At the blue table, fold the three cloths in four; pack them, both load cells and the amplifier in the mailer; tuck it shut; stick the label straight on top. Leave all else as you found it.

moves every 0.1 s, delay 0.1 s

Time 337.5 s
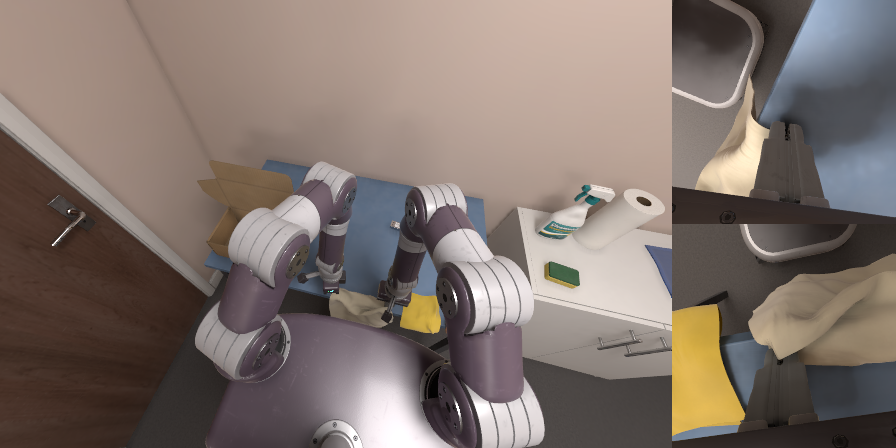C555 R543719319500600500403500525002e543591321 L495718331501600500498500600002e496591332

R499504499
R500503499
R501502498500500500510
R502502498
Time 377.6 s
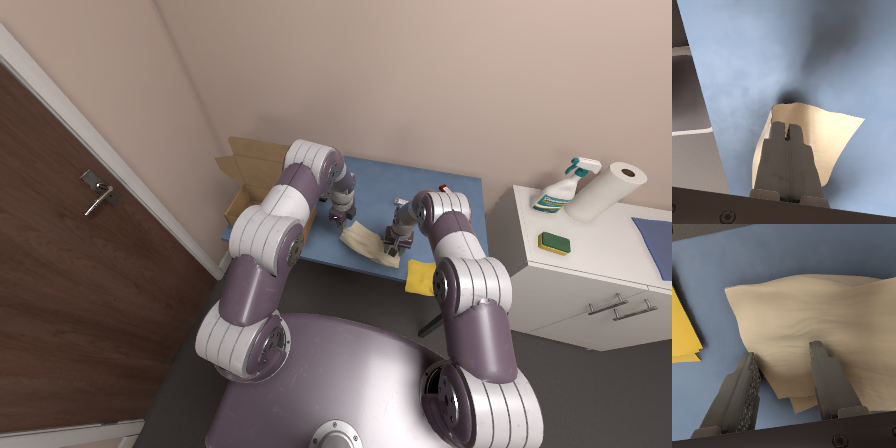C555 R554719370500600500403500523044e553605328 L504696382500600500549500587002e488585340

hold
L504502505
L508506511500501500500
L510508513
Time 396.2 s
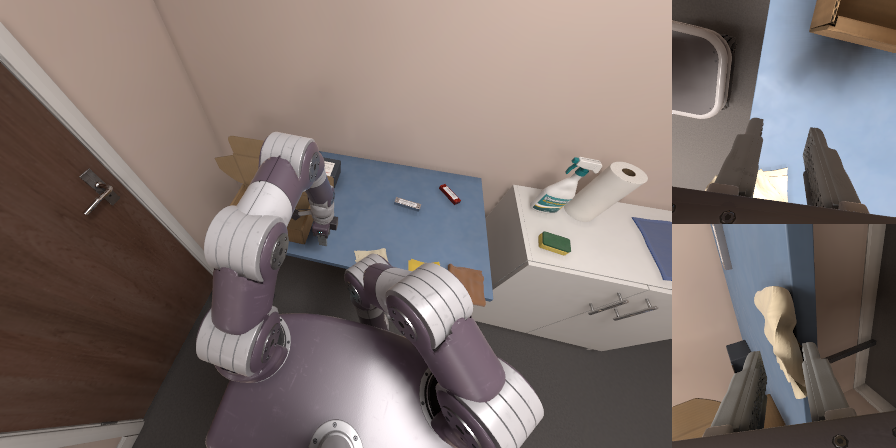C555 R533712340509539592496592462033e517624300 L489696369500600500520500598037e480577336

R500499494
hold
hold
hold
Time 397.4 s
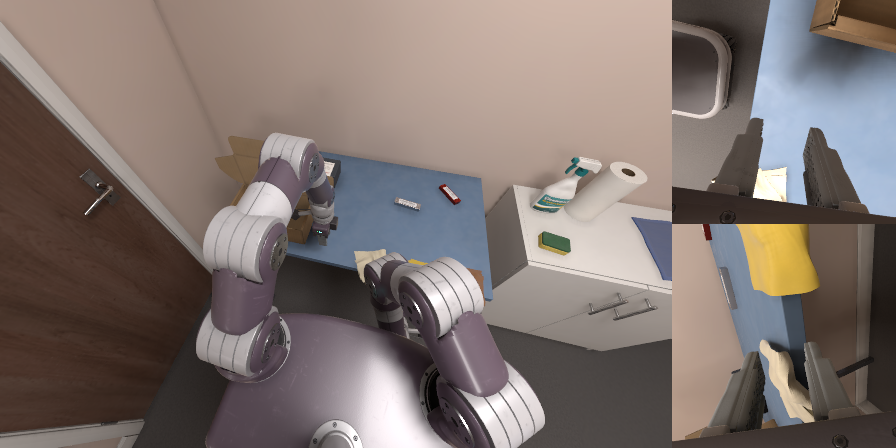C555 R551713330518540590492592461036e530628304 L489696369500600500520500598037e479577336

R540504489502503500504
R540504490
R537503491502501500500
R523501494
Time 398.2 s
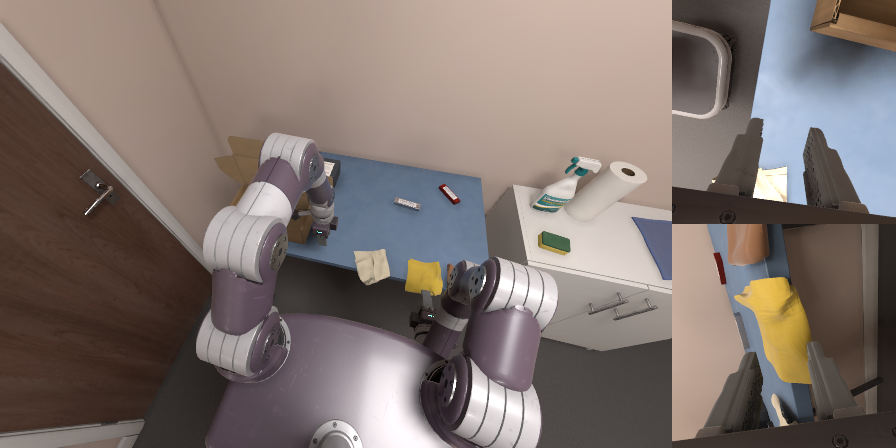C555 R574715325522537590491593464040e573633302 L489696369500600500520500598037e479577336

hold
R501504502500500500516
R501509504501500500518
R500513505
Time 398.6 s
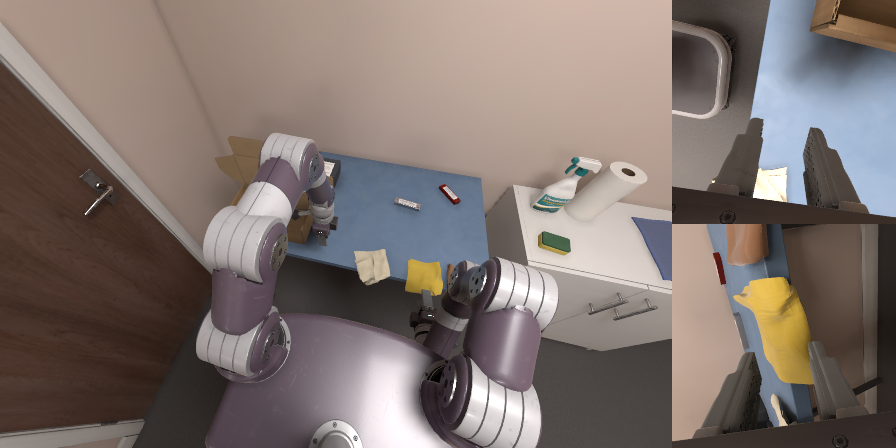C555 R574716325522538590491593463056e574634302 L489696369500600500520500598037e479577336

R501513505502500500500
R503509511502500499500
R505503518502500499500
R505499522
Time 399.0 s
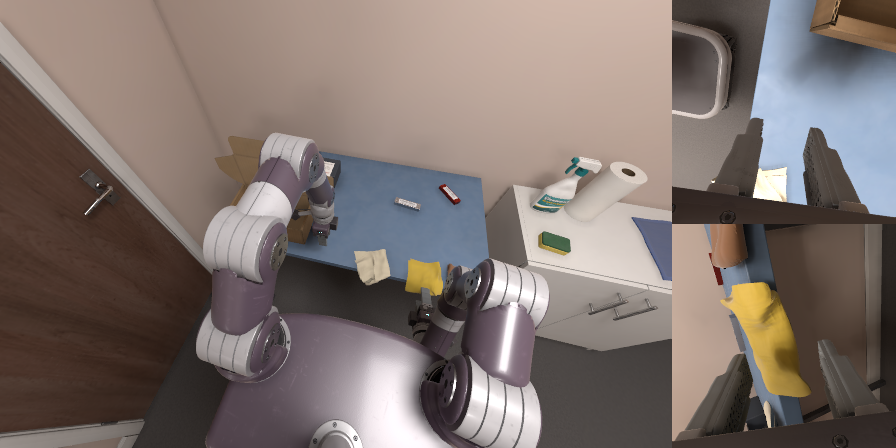C555 R575721329522535591492594466058e573639302 L489696369500600500520500598037e479577336

R504499520
R503498513
R501498505
R500498500
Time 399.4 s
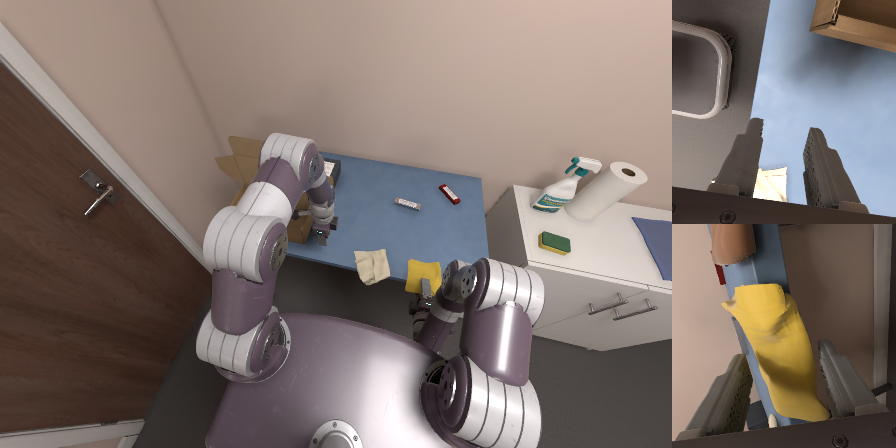C555 R577721337522534591492594467058e572637304 L489696369500600500520500598037e479577336

hold
R500499499
hold
R500499499500500500490
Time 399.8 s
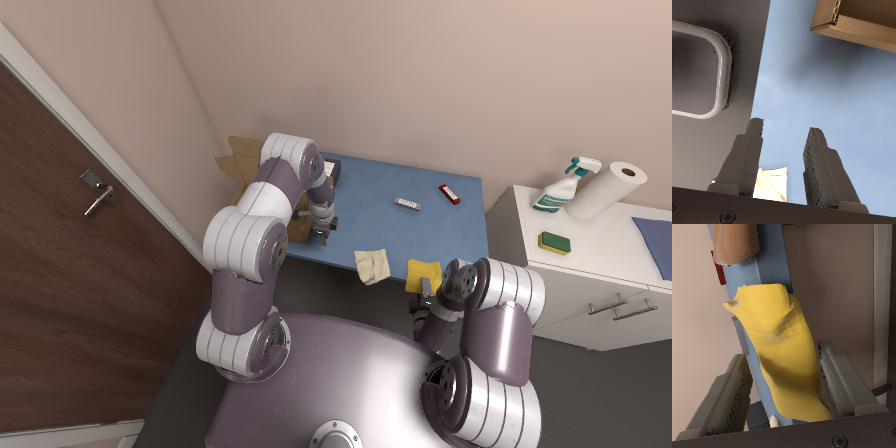C555 R577720337522534591492594467058e572636305 L489696369500600500520500598037e479577336

R500497499
R499494498500500500489
R499493498
R499493498500500500490
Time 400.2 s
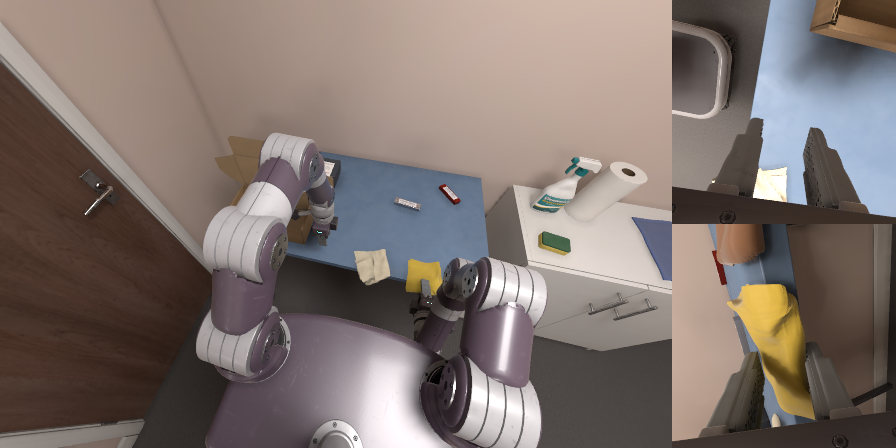C555 R577719337522534591492594466037e572635305 L489696369500600500520500598037e479577336

R499494498500500500489
R500494498501500500490
R500495498501500500490
R499496497500500500491
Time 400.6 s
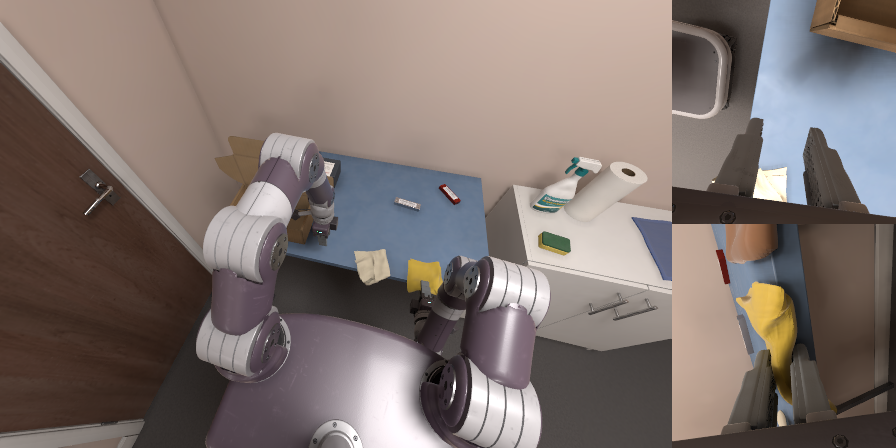C555 R577717336522534591492594467017e572633305 L489696369500600500520500598037e479577336

R499498498500500500492
R499499499500500500495
R500499499
hold
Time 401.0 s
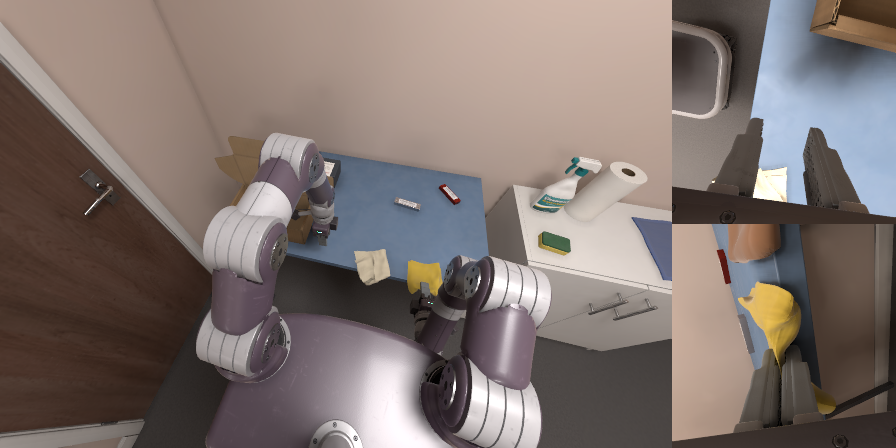C555 R577716336522534591492594467006e572633305 L489696369500600500520500598037e479577336

hold
hold
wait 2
R500482502498502500500 L493489494501496500500
R501464506495504500500 L485477489501491500500
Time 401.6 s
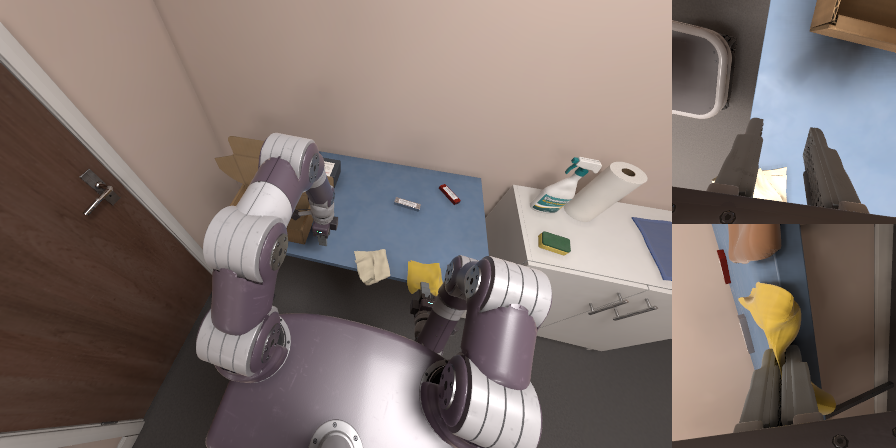C555 R577716335523535591492594466006e572633305 L489695368500600500519500598037e479577336

R502456510491503501500 L481471486500488500500
R503459513487502503500 L481472486499487500500
R504461514485501505500 L481476487499487500500
R503464513484500505500 L480481489500487500500
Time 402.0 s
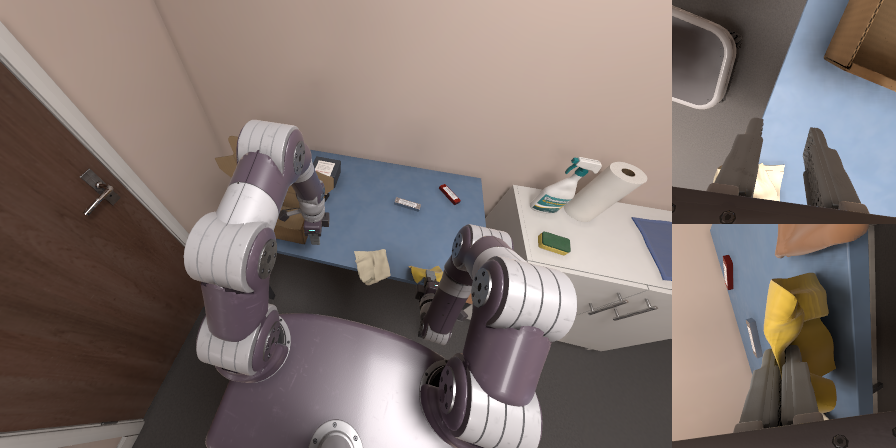C555 R578699340525548584488587453006e569610310 L482684364500600500502500600037e475567330

R502469511483500505500 L478487490500487500500
R500475508482500506500 L476492490500486500500
R499478506481500506500 L475495491500486501500
R499478506481500506500 L474495491500486501500
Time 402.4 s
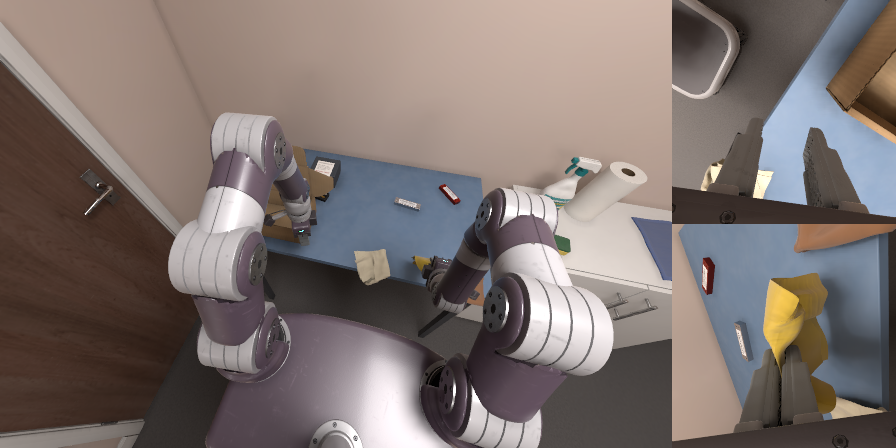C555 R579688345520569570481573434006e568582309 L472680359501600501483499598037e468561326

R500478506482500506500 L475495491499486500500
R500479505482500506500 L475495492500486500500
R499481504482501506500 L475495491500486501500
R498483502483503507500 L475495491500486501500
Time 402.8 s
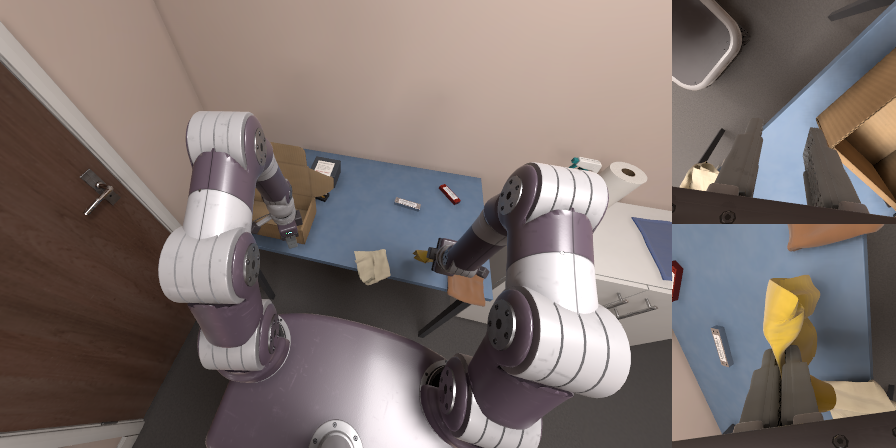C555 R578679347514586550476552418006e567564303 L462678356501600501463500593037e462559324

R497484501483505507500 L475495491499486500500
R496485501483505507500 L476495491500486500500
R495486501483505507500 L476495492500487500500
R497486500483506506500 L475495491500487501500
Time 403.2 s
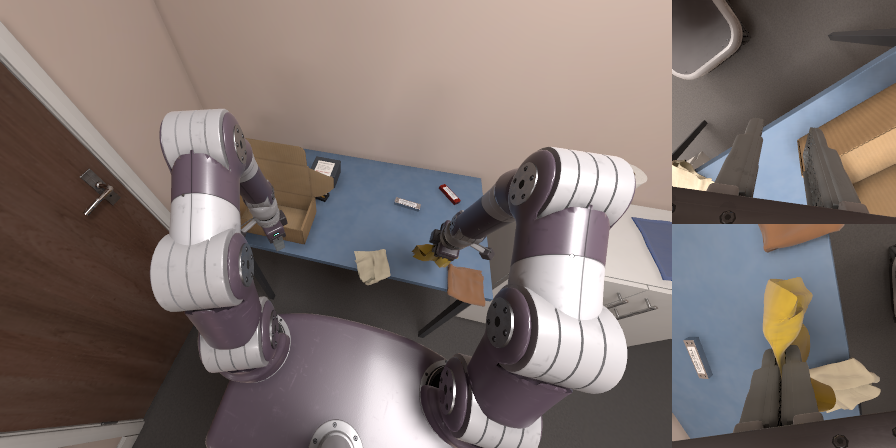C555 R577673348507596527467528410006e565557301 L452676353501600501445500583037e456557321

R495487499486508505500 L475495491500486501500
R492488498489511504500 L475494491500486500500
R488491498493514503500 L475494491500486500500
R486492497496517503500 L475495491500486500500
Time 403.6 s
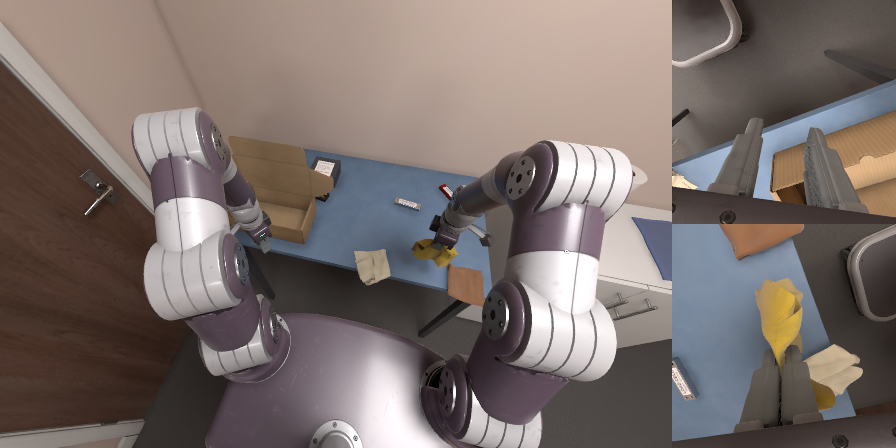C555 R574668348502600508454508412006e564555302 L441674349501600501430500571037e450555318

R485493497497518502500 L476495491499486501500
R485493497497518502500 L477495491499487501500
R485493497498518501500 L485496494500492501500
R485493497498518501500
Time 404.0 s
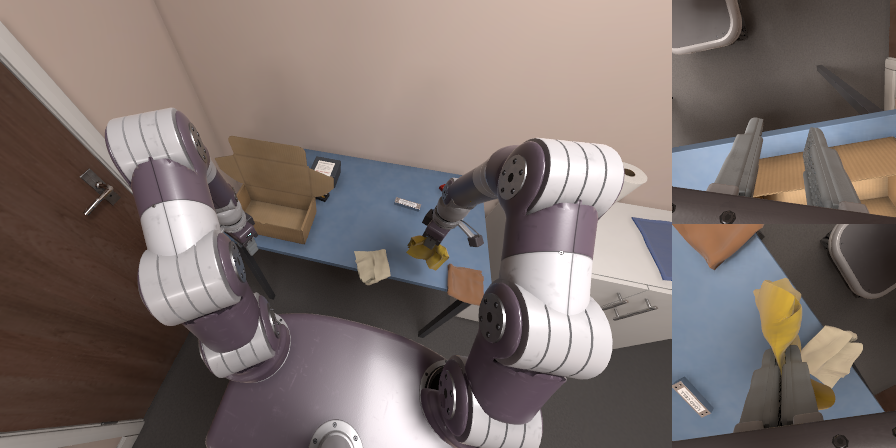C555 R568665347501600503432503426006e561554302 L432673346500600500417500556037e445554315

R485493497497518501500
R486493498497518501500 L501499499500500500500
R485494497497518501500
R485493497498519500500
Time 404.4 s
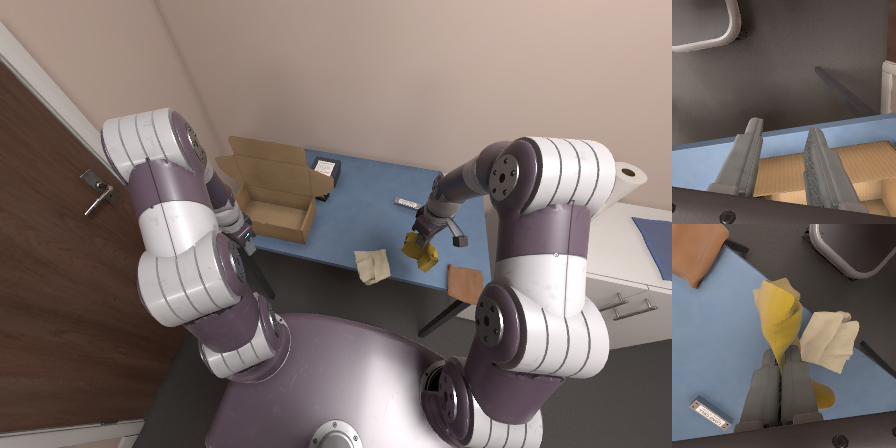C555 R562662346501600499416500446006e558553301 L431672346500600500417500555037e444554315

R483494499498519500500
R480495500499518500500 L501499499
R477497502500518500500
R476498503501518500500
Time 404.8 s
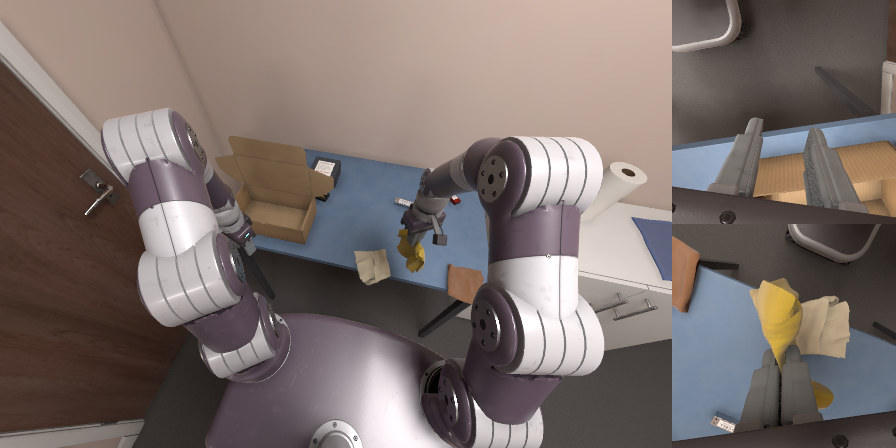C555 R554660347501600497404500471006e554552301 L431672346500600500417500555037e444554315

R475498503501518500500
R475498504501519500500
R475498504501519500500
R475497504502519500500
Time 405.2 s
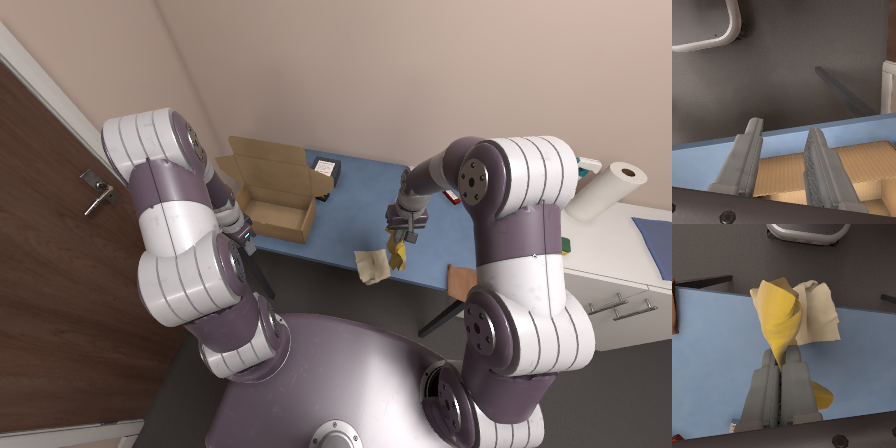C555 R543660348501600498400500497006e549553301 L431672346500600500417500555037e444554315

R475497504502518500500
R477498503502517500500
R486499502501511501500
R495499500
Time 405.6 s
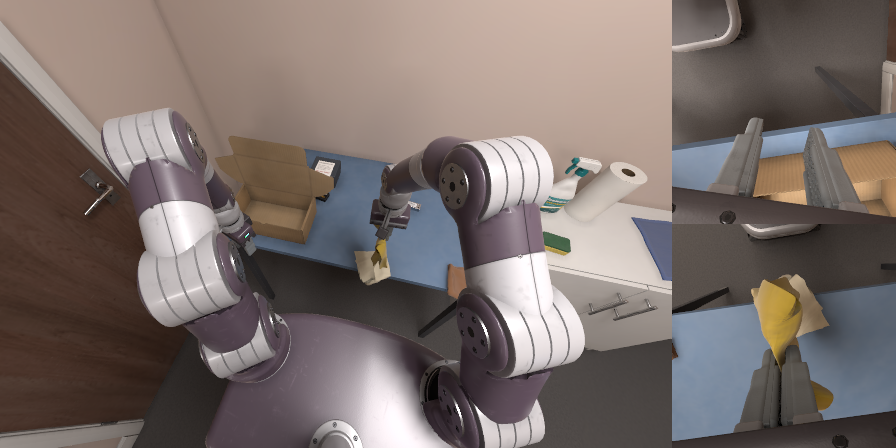C555 R534659350501600500402501520006e543553302 L431672346500600500417500555037e444554315

L501499499
R501499498500500500500
hold
hold
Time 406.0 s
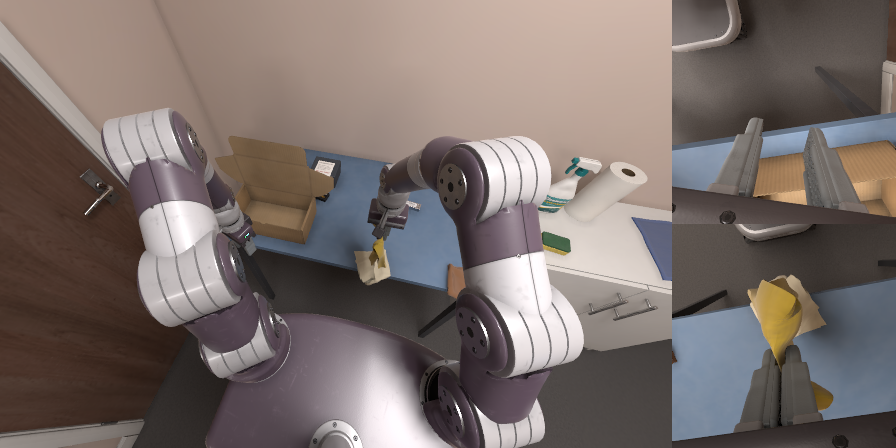C555 R532659350500600500403500523006e542553302 L431672346500600500417500555037e444554315

R501499499
hold
hold
hold
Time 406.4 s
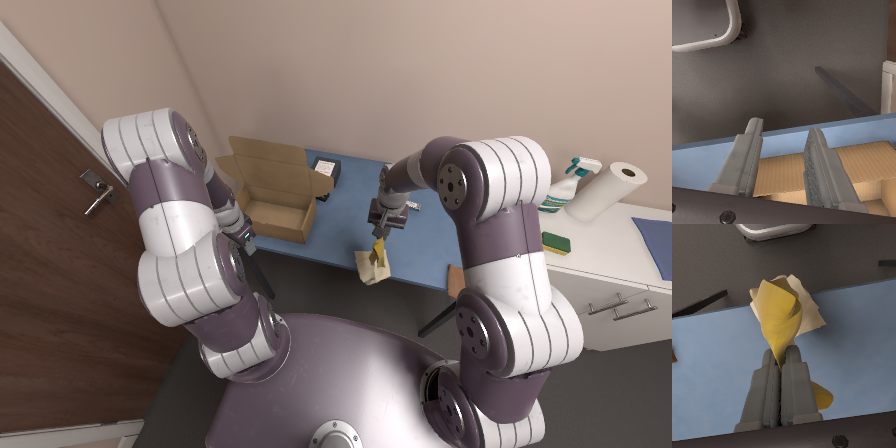C555 R533659350500600500403500523006e543553302 L431673346500600500417500555037e444554315

hold
hold
hold
hold
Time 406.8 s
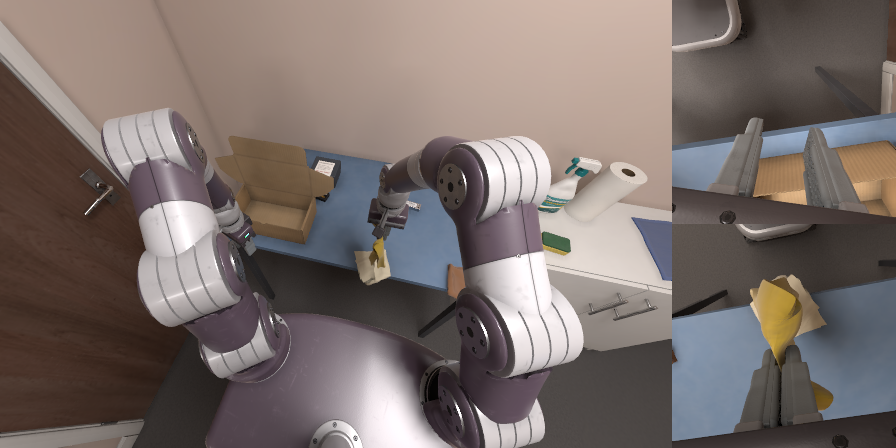C555 R533659350500600500403500523006e543553302 L431673346500600500417500555037e444554315

hold
hold
hold
hold
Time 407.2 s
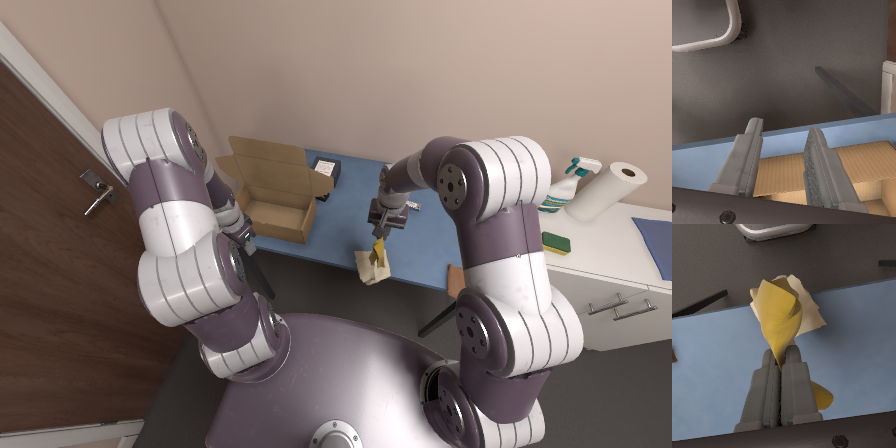C555 R533659350500600500403500523006e543553302 L431673346500600500417500555037e444554315

hold
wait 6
B500502500
B502509500
B504519500
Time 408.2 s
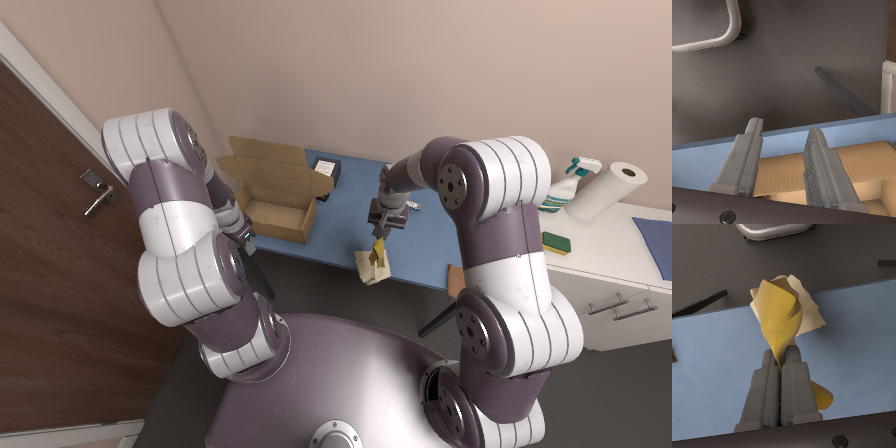C555 R532659351500600500403500523006e542553302 L431672346500600500417500555037e444554315

B506529500
B508538500
B510547500
B512554500
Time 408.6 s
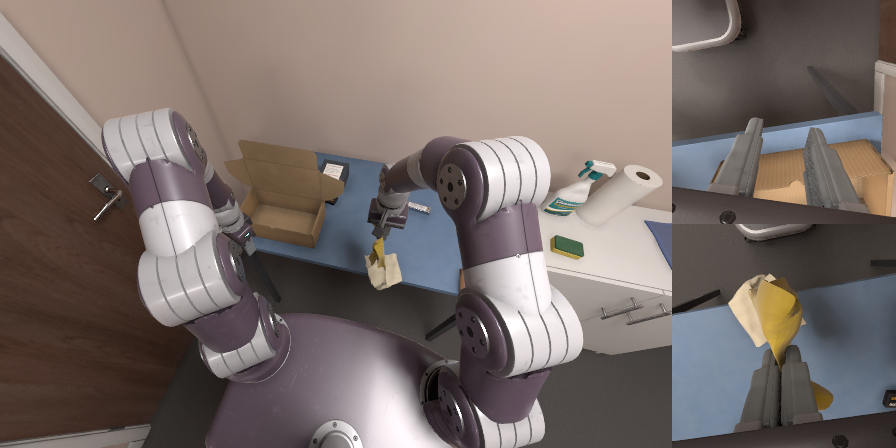C555 R532659351500600500403500523006e544553301 L431672346500600500417500555037e445554314

B513559500
B514563501
B514567501
B515569500
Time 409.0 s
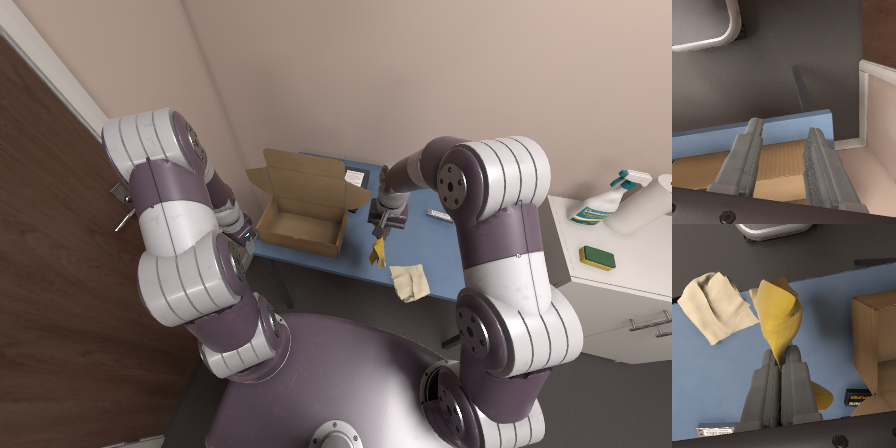C555 R532659351500600500403500523006e542553302 L431672346500600500417500555037e444554315

B515568500
B515566500
B513563500
B512558500
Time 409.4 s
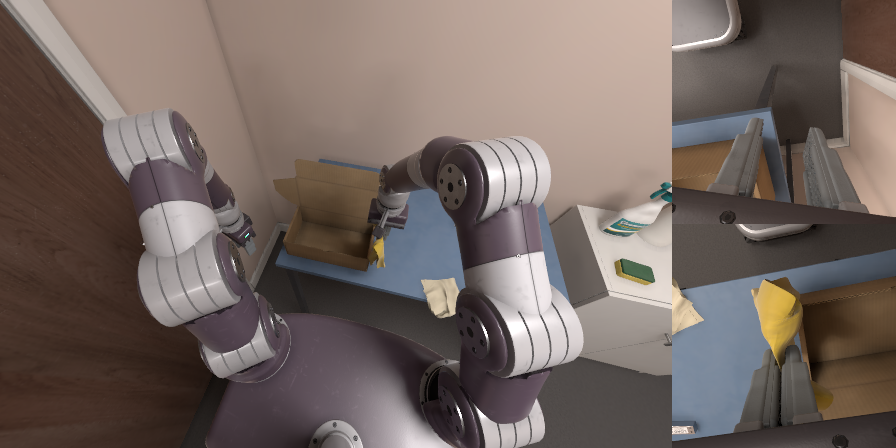C555 R533659350500600500403500523006e546553300 L432673346500600500417500555037e448554313

B511552501
B510544501
B508537500
B506527500
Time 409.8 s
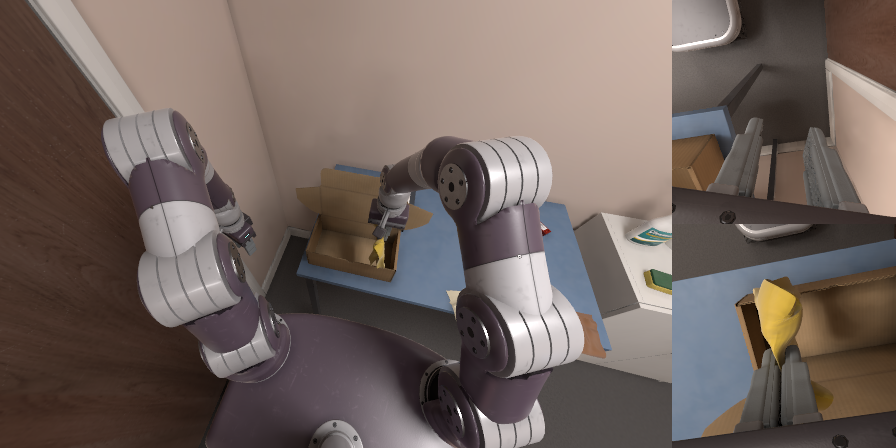C555 R533659350500600500403500523006e546553300 L432673346500600500417500555037e447554313

B504517500
hold
hold
hold
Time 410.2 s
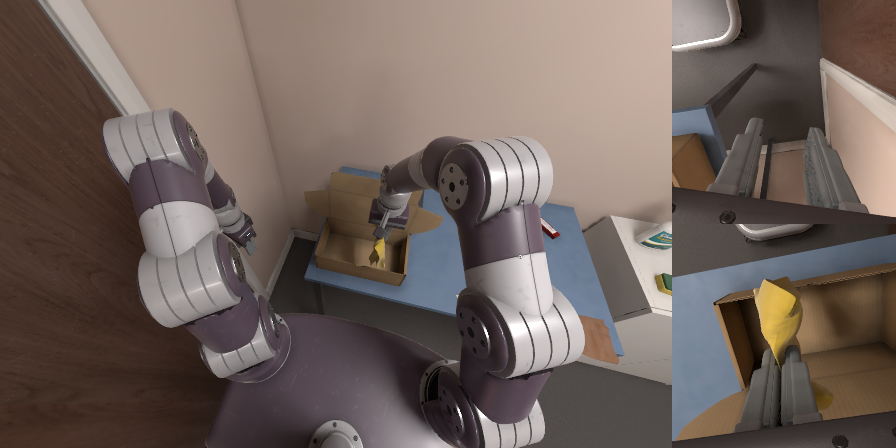C555 R534659350500600500403500523006e544553301 L432673346500600500417500555037e446554314

hold
hold
hold
hold
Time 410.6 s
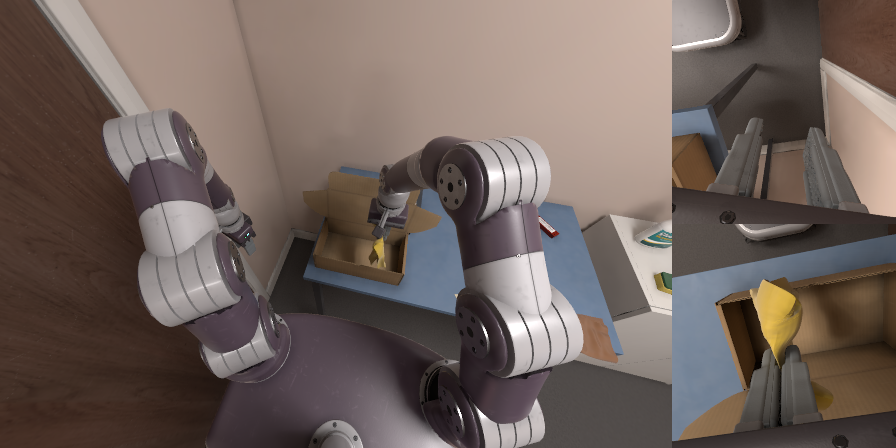C555 R532659351500600500403500523006e542553302 L431673346500600500417500555037e444554315

hold
hold
hold
hold
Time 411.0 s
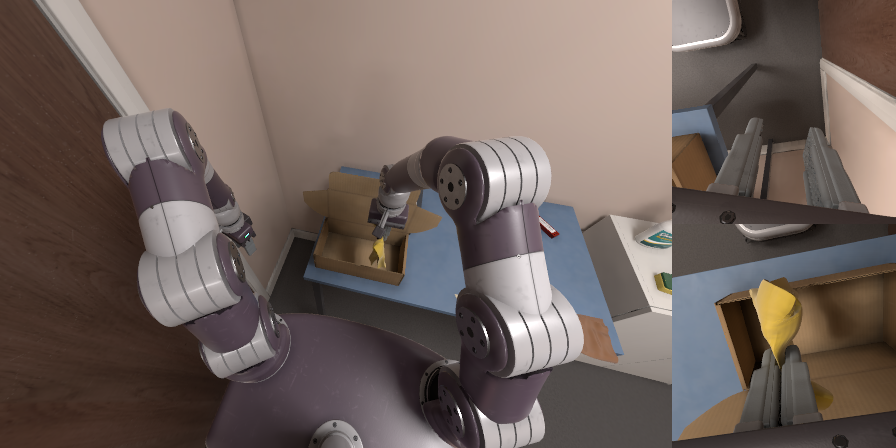C555 R533659350500600500403500523006e542553302 L431672346500600500417500555037e444554315

hold
hold
hold
R487500506502500503500
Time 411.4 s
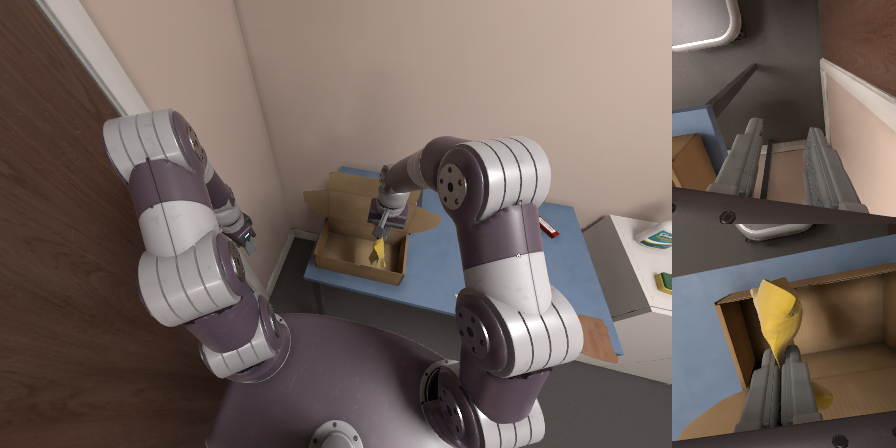C555 R533659350500600500403500523006e543553302 L431673346500600500417500555037e444554315

R473500513505500505500
R466500517506500506500
R465500517506500507500
R466500516506500508500
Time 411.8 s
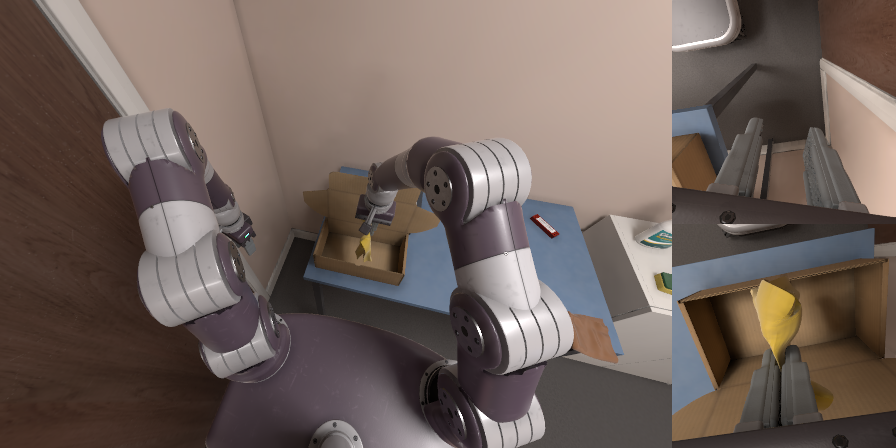C555 R522660356494600506403493523006e539555303 L431673346500600500417500555037e444554315

R466501516506500508500
R467505516506500508500
R468508517505500508500
R469511517505499508500
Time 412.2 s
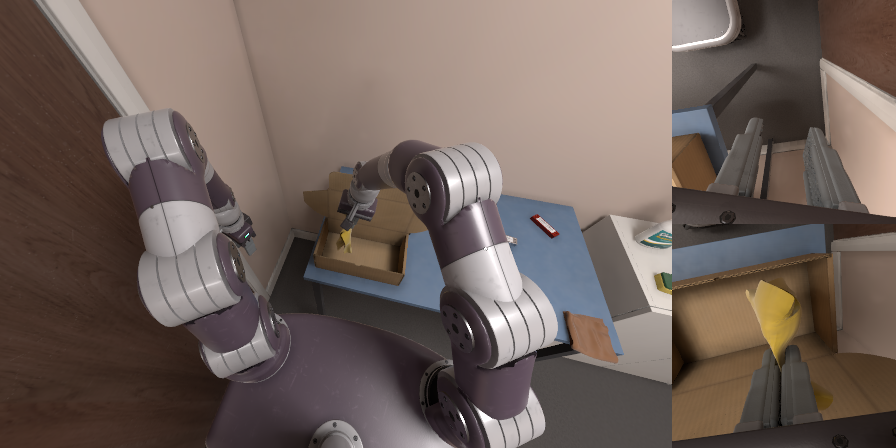C555 R508661363484598513404481522006e535559305 L431672346500600500417500555037e444554315

R470513516505499508500
R473517513504499508500
R477521510502499508500
R484527507500500507500
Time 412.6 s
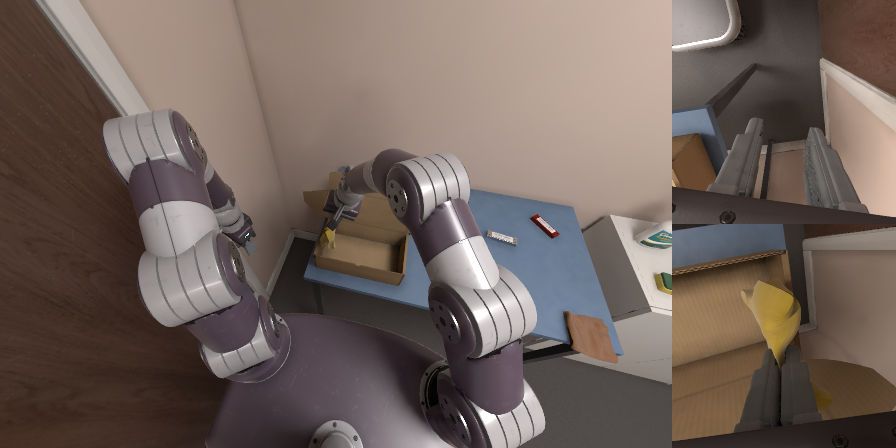C555 R496668369474595517406470519006e530566310 L431673346500600500417500555037e444554315

R490531503499500507500
R495534501498500507500
R498533500498500506500
R500521499
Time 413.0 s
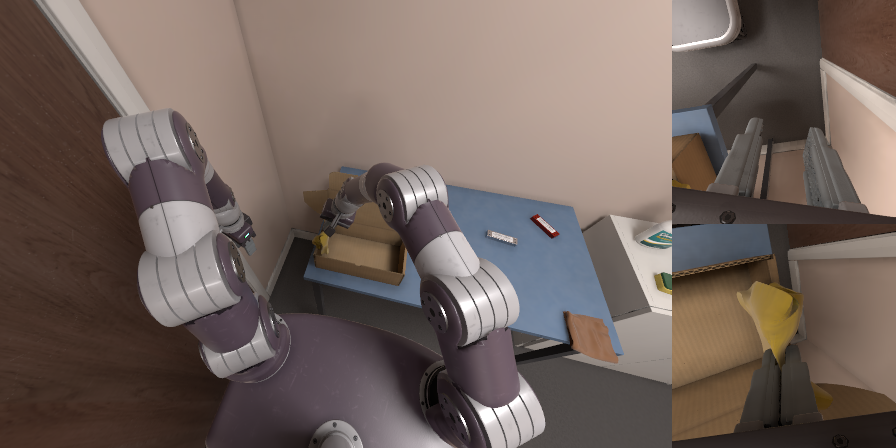C555 R491681371465593514409463520006e529577316 L431672346500600500417500555037e444554315

hold
R501500498
hold
hold
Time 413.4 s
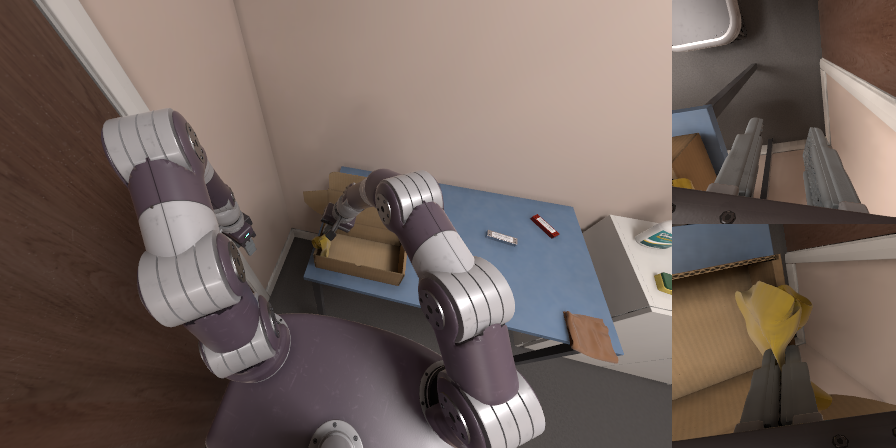C555 R491685371463592514410461520006e529582318 L431672346500600500417500555037e444554315

hold
hold
hold
hold
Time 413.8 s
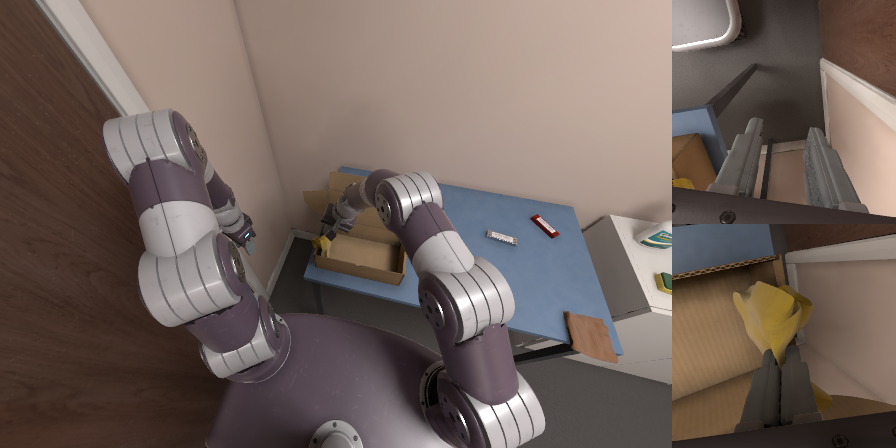C555 R491685371463592514410461520006e529582317 L431673346500600500417500555037e444554315

hold
hold
hold
hold
